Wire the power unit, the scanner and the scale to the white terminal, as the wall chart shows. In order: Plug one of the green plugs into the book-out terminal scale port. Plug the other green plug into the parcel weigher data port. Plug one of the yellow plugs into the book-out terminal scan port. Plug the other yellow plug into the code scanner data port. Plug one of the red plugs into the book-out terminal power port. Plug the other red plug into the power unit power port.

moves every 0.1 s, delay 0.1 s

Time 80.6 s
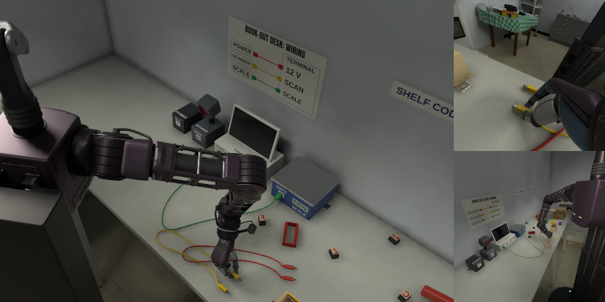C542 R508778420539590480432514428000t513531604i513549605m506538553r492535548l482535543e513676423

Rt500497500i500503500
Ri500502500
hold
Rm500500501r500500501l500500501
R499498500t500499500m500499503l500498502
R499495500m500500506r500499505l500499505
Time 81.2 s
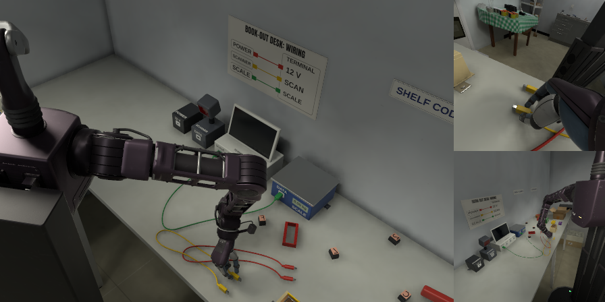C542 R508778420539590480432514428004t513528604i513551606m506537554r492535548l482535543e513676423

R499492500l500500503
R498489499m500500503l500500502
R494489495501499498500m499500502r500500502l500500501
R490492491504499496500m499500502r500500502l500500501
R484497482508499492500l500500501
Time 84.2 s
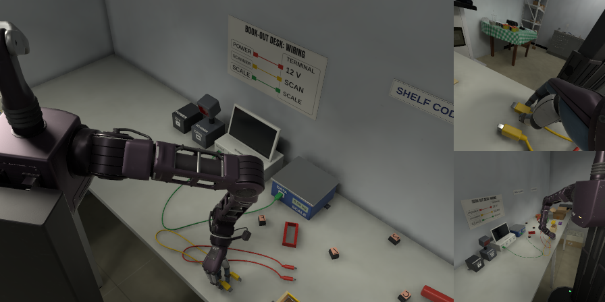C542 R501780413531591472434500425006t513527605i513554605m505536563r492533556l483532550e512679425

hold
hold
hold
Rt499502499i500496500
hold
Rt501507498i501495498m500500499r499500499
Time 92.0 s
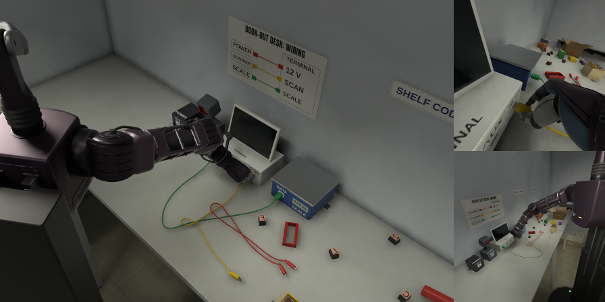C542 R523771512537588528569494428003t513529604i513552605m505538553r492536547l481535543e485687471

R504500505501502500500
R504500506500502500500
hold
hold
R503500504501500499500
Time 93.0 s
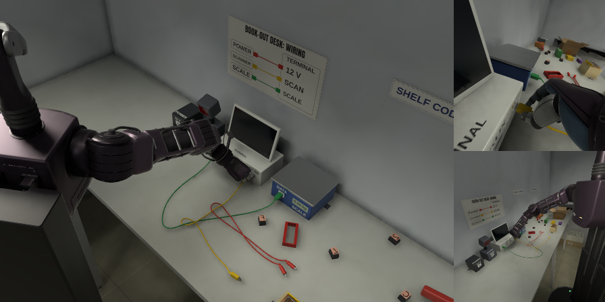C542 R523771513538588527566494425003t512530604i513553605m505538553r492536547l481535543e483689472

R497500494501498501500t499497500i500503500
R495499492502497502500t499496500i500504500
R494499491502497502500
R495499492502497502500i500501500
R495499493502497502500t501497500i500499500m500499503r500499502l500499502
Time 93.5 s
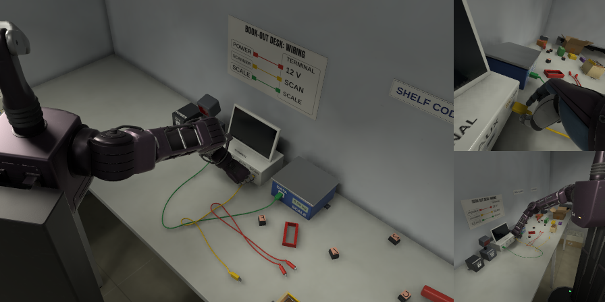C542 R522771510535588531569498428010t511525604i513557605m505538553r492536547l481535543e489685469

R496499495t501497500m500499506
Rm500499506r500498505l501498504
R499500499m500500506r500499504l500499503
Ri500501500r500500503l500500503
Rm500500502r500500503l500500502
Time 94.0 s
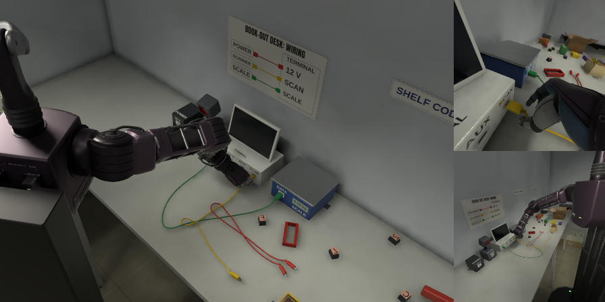C542 R521771509533588533571500429012t512522604i513557605m505536559r492534552l482533547e491683468

Rm500500502r500500502
Rt501504500i500495500r500499503l501499502
R499501499i500495500
R499502500t501504500i500495500
Rt500503500i500495500
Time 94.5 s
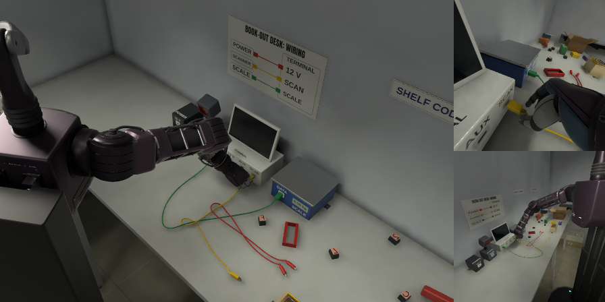C542 R521772509533588533571500429007t513525604i513554605m505536562r492534556l482533550e491684468

Rt500503500i501495500
Rt500503500i501495500
R500499499t500503500
R500498500i500496499
R500497501t501513496i502486495m500500498r500500498l500500499
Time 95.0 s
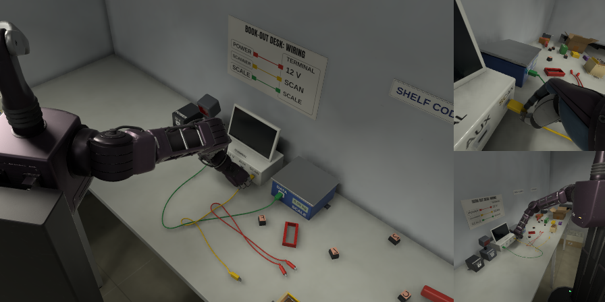C542 R521772509533588533571500429000t513529604i514548606m505536563r492534556l482533550e490684468

R500497502500501500500t500503499i500496499m500501500r500500499
R501498503500502500500t501511496i502489496m500500498r500500498l500500498
R501499504500503500500t503518493i504482492m500500497r500500497l501500498
R502499505500503500500t502516494i503483493
R503499507500503500500t503513495i503485493m500500497l501501498
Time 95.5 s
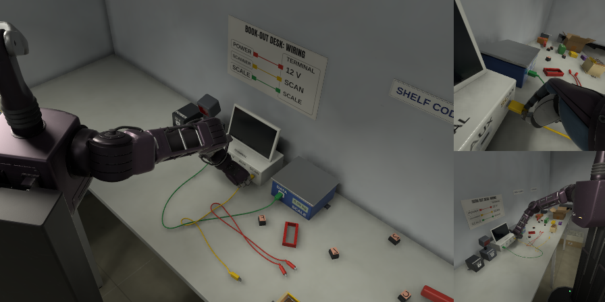C542 R521772510534589532569500427000t511532603i514546605m505536560r492534553l482533548e490685468

R504499508501503499500t503511496i503486494m500500497r500500498l500500498
R505499509501503499500t503509497i502488495r500500498l500500498
R505500509t502508498i501489496m500500497r500500498l500500498
R504499508500501500500r500500498
R503499507t503507498m500500498r500500498l500501498
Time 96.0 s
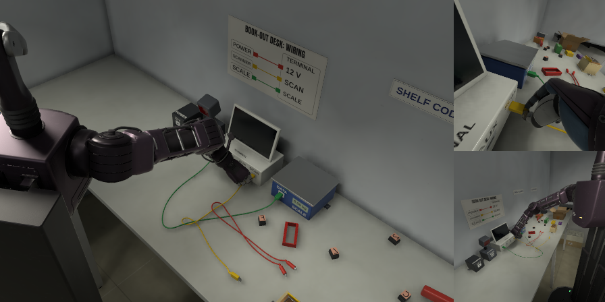C542 R522771511535589530565500424000t510533603i513547606m505537556r492534550l482533545e487686470

Rt503506498i502489496m500500498r500501498
R503500507t503504499i501491497m500501498
R503501507t503502500i501493498m500501500r499502500l500501500
R503501506t503501500i501493498m500500502r499501501l500500501
R502500503501497499500t503500500i501494498m500500503r500500502l500500502
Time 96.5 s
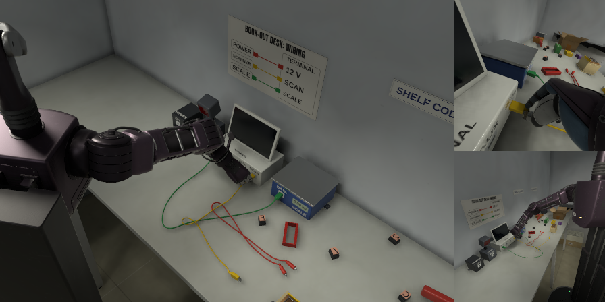C542 R522772511535589529564499423000t510533603i513549606m505538554r492535548l482534543e486687470

R500499499501494499500m500499503r500499503l500499503
R499499497501493500500t503500500i501495499m500500503
R498499495501494500500t502501500i501495499r500500502
R497498496t502504499i501493498
Rt501504499i501494498
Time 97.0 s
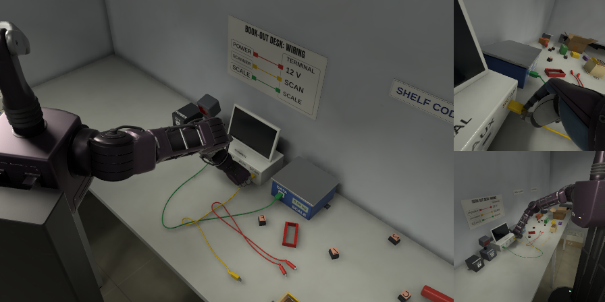C542 R522772510533588533571500429000t512530604i514547606m505537558r492534552l482533547e490684468

Rt500504499i500495499
Rt500503499i500497499
R498499499t500502499
Rm500500501r500500501l501500501
Rt500502500
Rt500499500i500501500m500499502
R499499500t500495500i500507500m500499503r500500502l500500501
Rt500492500i499511500m500500503r500499503l500500501
Rt500492500l500500501
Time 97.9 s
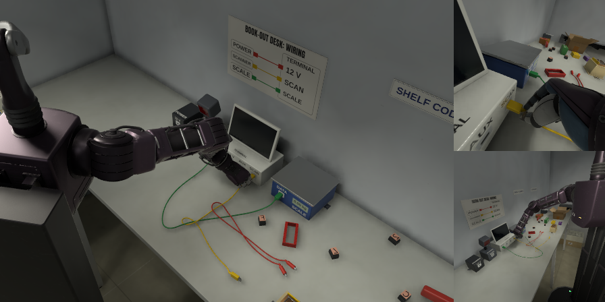C542 R521772510533588533571500429001t513529604i513548606m505536560r492535553l482533548e491684468

R500498499l500500501
R499495499l500500501
R497491497
R496487494
R495484488502504501500
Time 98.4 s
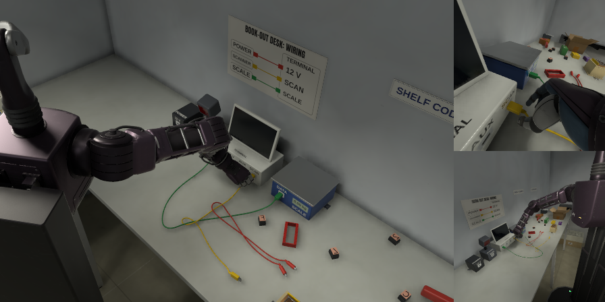C542 R521769509533588533571500429013t513521604i513557606m505537562r492534556l482533549e493681467

R494481481504509503500
R493483469507515505500e523480480
R491486459509520505500e524482475
R489491451510524505500
R487496448511526505500
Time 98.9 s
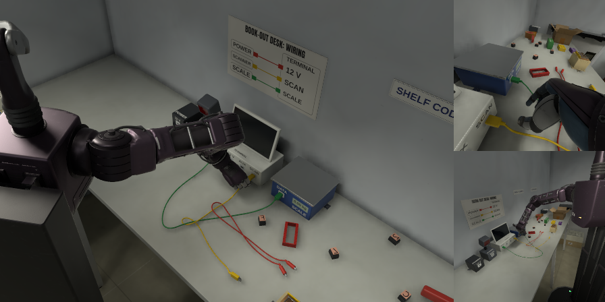C542 R518762498535587535556511418014t513521604i513557606m505537562r492534556l482533549e501674459

R487499447511527504500
R487500448510528503500
R487500448508529502500
R487500447505529501500
R487500448503529501500
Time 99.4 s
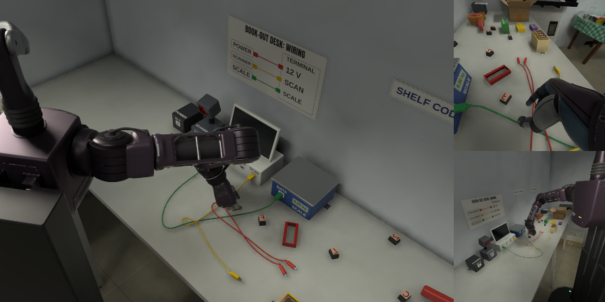C542 R512761469547583530508530405014t513521604i513557606m505537562r492534556l482533549e512671439

R487500447501530502500
R488501448499529503500e507494475
R488502448497528504500
R489505451496526504500
R489508453496524505500
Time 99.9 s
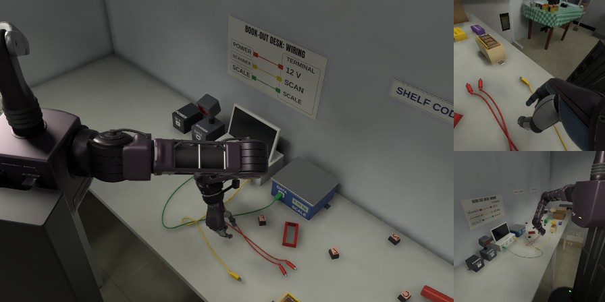C542 R506761444553584507464530412014t513521604i513557606m505537562r492534556l482533549e514669428

R491511461497519505500
R493512470497514504500
R496511480498510503500
R497509488499506502500
R498506493500504502500
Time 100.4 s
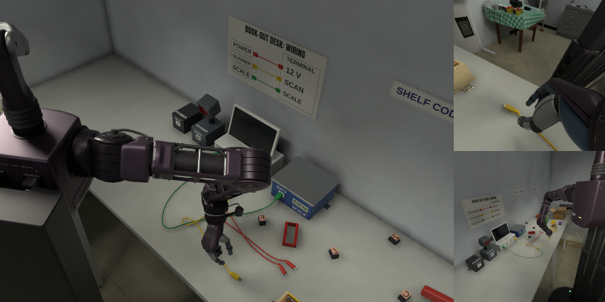C542 R502767425546588487436522426014t513521604i513557606m505537562r492534556l482533549e515669421

R498504496500502501500
R498502498
hold
R499500500
hold
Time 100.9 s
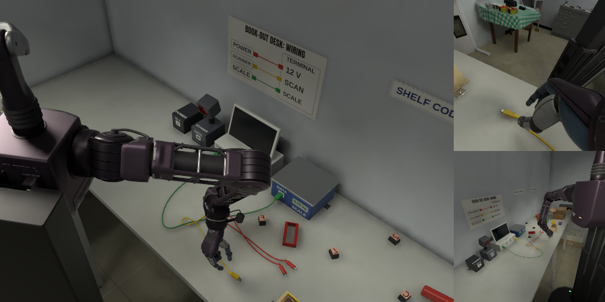C542 R501769423544588485433521429014t513521604i513557606m505537562r492534556l482533549e515670421

hold
R502504496502499498500t500505500i500495500l500499501
R506510491505497495500
R509515487508494493500i500495499
R508516486509493493500t501517495i503483494m500500498r500500498l501500498
R505515490508494494500t500504499i501494498m499500500r500500499l501500500
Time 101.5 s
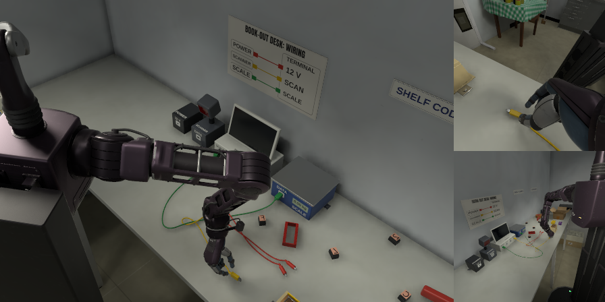C542 R505774419551586494439531427006t513526604i513552605m505537562r492534556l482532550e515671419

R501512496505496496500t501511496i502488496m500500498r500500498l500501498
R499508499503498498500t499493502i498509503m500500501r500500501l500500501
R499506500
R502505502t498493502
R505505506t497494502
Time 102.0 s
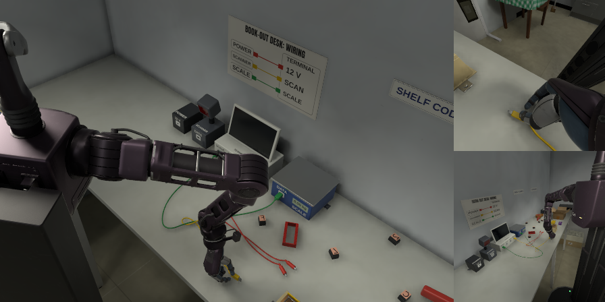C542 R505777417556583503445540427002t515529603i513550605m505537562r492534555l482533550e514673419

R507504508499500501500t496494502i500501500
R506504508497500502500t495497501
R504502507494500504500t496502500
R503501506491500506500t497504500
R503500507489500508500t500504499
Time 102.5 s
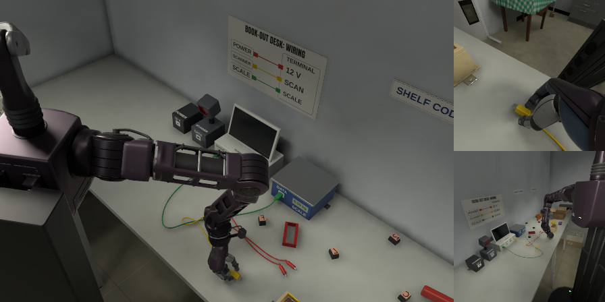C542 R508779420553585498443534425010t511522605i513552605m505537562r492534555l482533550e514674421

R503500507488500509500t501504499
R503501507489500509500t501505499
R502501505490500507500t501504499
R501501503491500506500t501504499i500498500
R501501502492500506500t501504499
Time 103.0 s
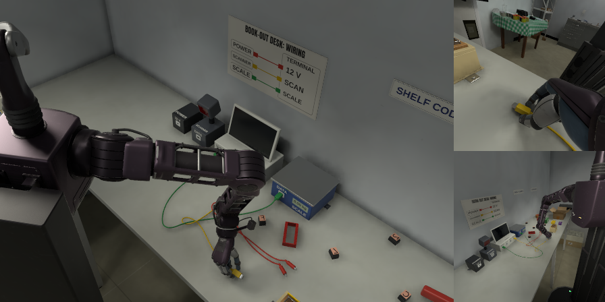C542 R509779422540590482440511421008t512525605i513554606m505537562r492534555l482533550e513677427

R500501502494500505500t501504499i500497499
R500500501495500503500t501504499
Ri500496499
Rt501504499
hold
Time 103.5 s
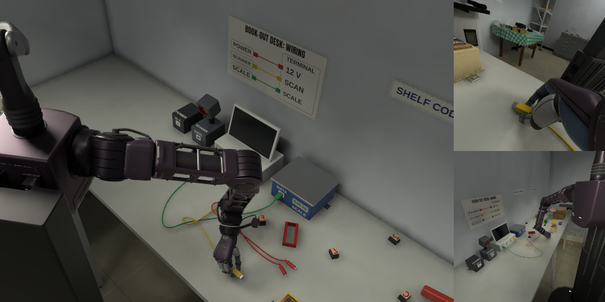C542 R510780422534590474440500420007t512526605i513554606m505537562r492534555l482533550e511680431

Rt501504499i500496499
hold
Ri501495499
Rt501499499i500500499
Rt500498499i500501499
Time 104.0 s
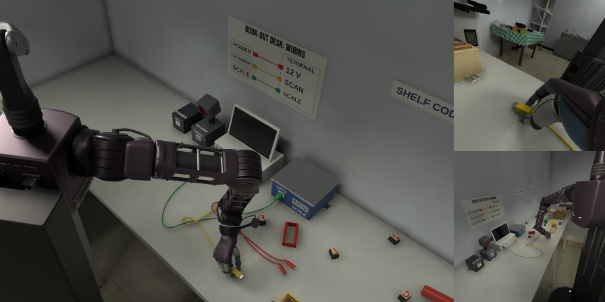C542 R510780422534590474440500420007t513526605i513553606m505537562r492534555l482533550e511680431

Rt500498499i500502499
Rt500498500i500502500
Ri500502500
Rt500498501i500502501
hold
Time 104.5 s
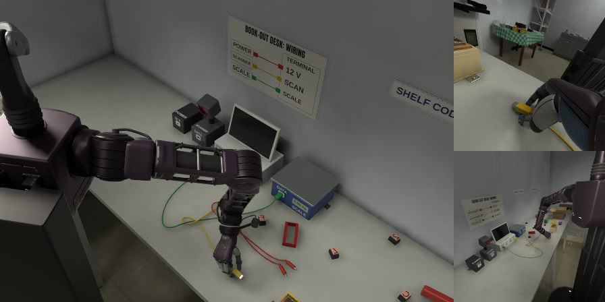C542 R510780422534590474440500420011t513523604i513556605m505537562r492534555l482533550e511680431

hold
hold
hold
R498498500500505500500
R497497498500509500500
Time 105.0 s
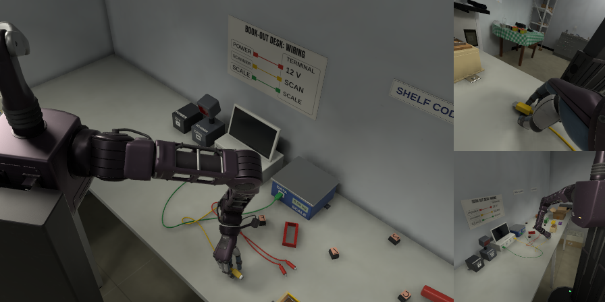C542 R509780422534590474440500420013t513521605i513557606m505537562r492534555l482533550e511680431

R495495495500507500500
R493495493500503500500
R492495493
R493497493
R494498494
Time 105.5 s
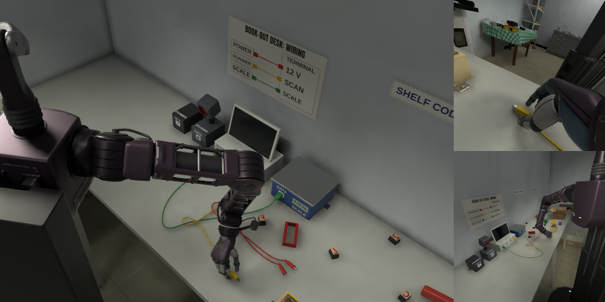C542 R507777420532590472433500426013t513521605i513557606m505537562r492534555l482533550e512678428

R495499495
R495499496
R495499495
R495499495
R496499496
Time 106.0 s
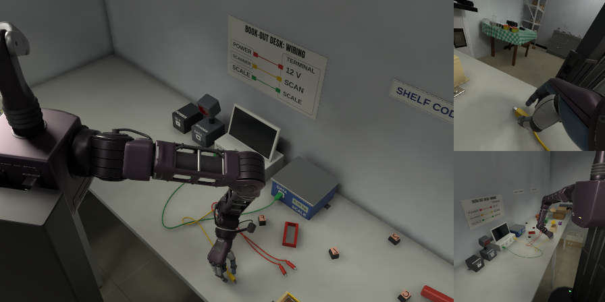C542 R505777417532590472433500426013t513521605i513557606m505537562r492534555l482533550e513678427

hold
hold
hold
R499494501i500501500
R498489503501502499500
R496486505504506496500
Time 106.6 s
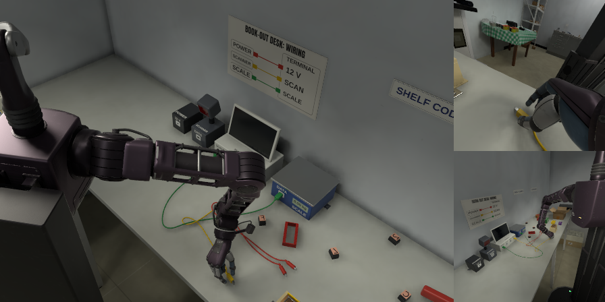C542 R504776416532590471433500426013t513521605i513557606m505537562r492534555l482533550e513677426

R494486507506510494500
R491489509507512493500
R490492510507512493500
R490495509506509494500
R492496507504507495500
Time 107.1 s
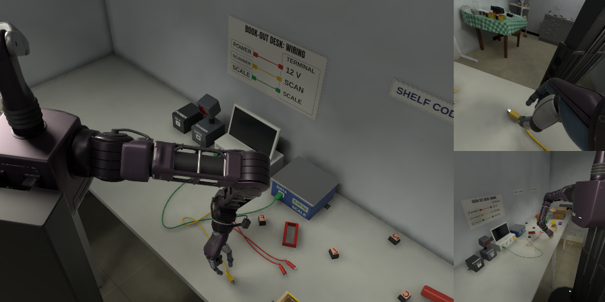C542 R501771420536590475423514438013t513521605i513558606m505537562r492534555l482533550e515671420

R494497505502505497500
R496498503501503498500
R498499502
hold
hold
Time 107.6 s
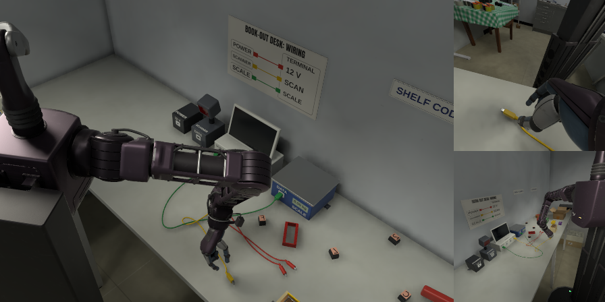C542 R499769422539589475419521445013t513521605i513558606m505537562r492534555l482533550e515670419

hold
hold
R501504496503501496500t500505499i500495499
R503509491505501493500t502520494i503480494m500500498r500500498l500501499
R505514487507502490500t500507498i500493498m500499500r500501500l500501500
R505516487508502488500t502520492i503481492m500500498r500500498l500500498
